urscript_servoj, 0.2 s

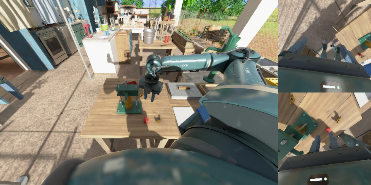R joints 93 75 -98 125 -92 85 116, 357 -300 185, 1 1 -100, -91 -42 -1, 30. L joints 110 37 -99 76 104 -97 38, 541 232 329, 0 0 -100, 0 -100 0, 110. Torso joints 417. Base. Head -35 43. Camera 97 -48 570, 59 -42 -69, -58 -82 0
servoj([1.6310, 1.3014, -1.7048, 2.1901, -1.5976, 1.4855, 2.0259]) # right
rq_move(184) # right
servoj([1.9112, 0.6480, -1.7216, 1.3178, 1.8199, -1.6940, 0.6652]) # left
rq_move(0) # left
set_torso([0.417])
set_base([0.000, 0.000, 0.0000])
set_head([-0.6148, 0.7573])

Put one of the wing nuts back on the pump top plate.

servoj([1.5309, 1.3905, -1.7583, 2.2570, -1.7185, 1.3857, 2.1129]) # right
servoj([1.9117, 0.6478, -1.7218, 1.3187, 1.8194, -1.6941, 0.6660]) # left
set_base([0.000, 0.000, -0.0001])
